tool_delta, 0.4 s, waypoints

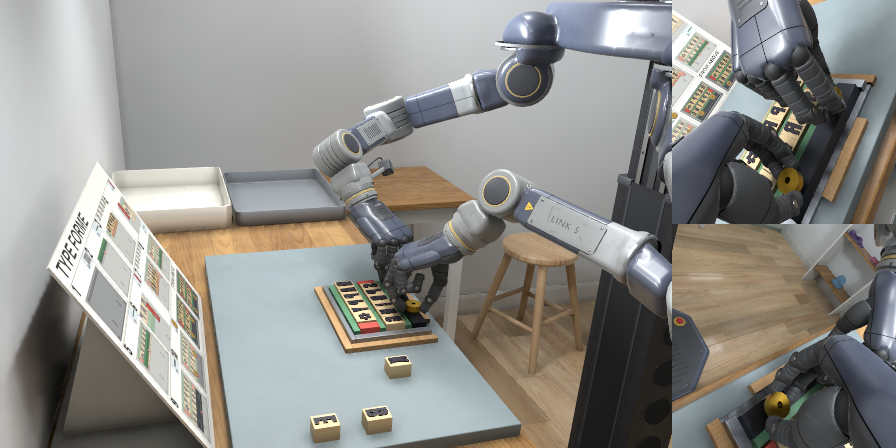R 109 454 970, 4 100 -4, 71 -6 -70, 17, tips 14 31 124, 24 63 125, 6 63 125, -10 41 61, -21 40 55. L 138 454 872, -6 100 1, 93 6 -35, 18, tips 15 -31 124, 24 -65 125, 6 -64 125, -10 -40 61, -21 -40 55. Base. Camera 518, 1 35 94, 100 -3 0

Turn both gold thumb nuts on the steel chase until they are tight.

R501500501499496571485t504517495i499493498m500492497r500501496l500500497 L500500500501506571484t502485495i499508499m500507497r500500497l500500497 B500500500
